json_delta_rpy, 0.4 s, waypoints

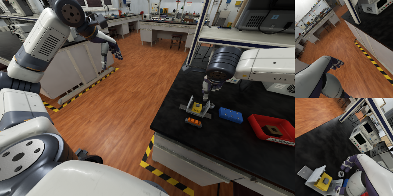R 566 -62 126, -1 -19 -98, 100 -2 0, 46, tips 15 16 124, 24 78 125, 6 78 125, -10 40 66, -21 39 59. L 466 392 242, 0 0 -100, -100 0 0, 96, tips 15 12 123, 21 -106 124, 4 -106 125, -13 -107 122, -28 -104 102. Base. Camera 123 37 449, 64 32 -70, 44 -90 0

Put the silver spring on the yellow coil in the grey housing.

{"right": {"position": {"x": 56.9, "y": -58.4, "z": -28.2}, "rotation": {"roll": 9.8, "pitch": -0.5, "yaw": 0.4}, "grip": 0.32, "thumb": {"thumb_x": 1.0, "thumb_y": 14.9, "thumb_z": -2.1}, "index": {"index_x": -0.7, "index_y": -8.1, "index_z": -1.2}, "middle": {"middle_x": 0.0, "middle_y": -7.9, "middle_z": -1.2}, "ring": {"ring_x": 0.0, "ring_y": 1.0, "ring_z": -1.9}, "little": {"little_x": -0.2, "little_y": 0.0, "little_z": -1.9}}, "left": {"position": {"x": 0.3, "y": -0.6, "z": 0.1}}}
